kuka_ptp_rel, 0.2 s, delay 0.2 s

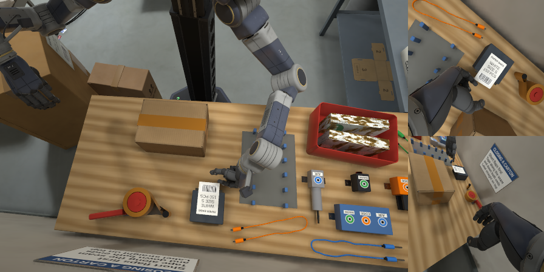R joints 72 64 -50 104 -92 100 153, 419 -300 316, 0 0 -100, 64 76 0, 44, tips 15 17 124, 21 76 125, 4 76 125, -12 77 121, -27 79 110. L joints 65 50 -67 84 65 -87 89, 508 270 145, 8 -83 -55, -28 -54 79, 24, tips 15 -20 124, 16 -74 125, 6 -44 74, -10 -40 66, -22 -39 60. Torso joints 642. Base. Camera 622 299 926, -30 -14 -94, -27 96 -5

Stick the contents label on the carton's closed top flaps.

R: GRIP(43.9)
L: PTP_REL {A1 1.22, A2 -2.26, A3 1.59, A4 -3.75, A5 2.48, A6 0.17, A7 0.65}
L: GRIP(24.5)
